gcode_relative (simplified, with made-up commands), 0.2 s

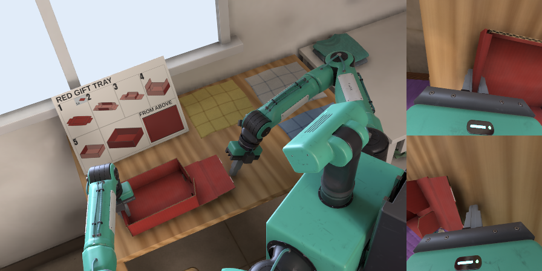R 464 -133 780, 22 39 -89, -45 -77 -45, 0. L 660 207 778, -5 -8 -100, -49 -86 10, 9. Base. Camera -170 663 2040, 47 -50 -72, -79 -61 -9

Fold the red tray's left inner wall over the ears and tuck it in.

T1 G91 G1 X1.5 Y2.6 Z1.3 A3.8 B-2.2 C-0.1 S0.0
T2 G91 G1 X0.0 Y0.0 Z0.0 A0.0 B0.0 C0.0 S4.1
